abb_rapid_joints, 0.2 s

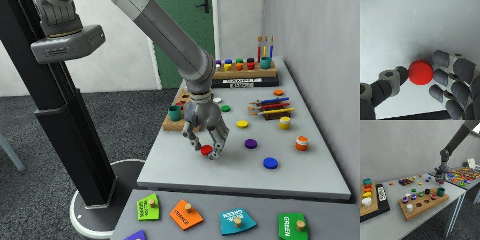R joints 51 69 22 79 -46 45 -1, 564 -372 46, 0 0 -100, 91 -42 0, 36, tips 0 -30 175, 30 26 177, 0 30 178, -30 27 178. Torso joints 917. Base. Camera 549 -961 530, -8 84 -53, 99 0 -14
MoveAbsJ [51.3,68.7,22.5,79.4,-46.1,44.7,-1.3], vmax, fine, tool0;
g_MoveTo 36.4;
Set_thumb [0.0,-29.7,175.4];
Set_index [30.3,26.0,177.2];
Set_middle [0.0,29.9,177.8];
Set_ring [-30.3,26.8,177.7];
Set_torso [917.2];
Set_base [0.0,0.0,0.0];

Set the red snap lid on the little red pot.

MoveAbsJ [50.5,62.2,22.5,87.9,-45.2,42.7,2.7], vmax, fine, tool0;
g_MoveTo 21.7;
Set_thumb [0.0,-27.8,174.9];
Set_middle [0.0,27.3,177.1];
Set_ring [-30.3,26.1,176.9];
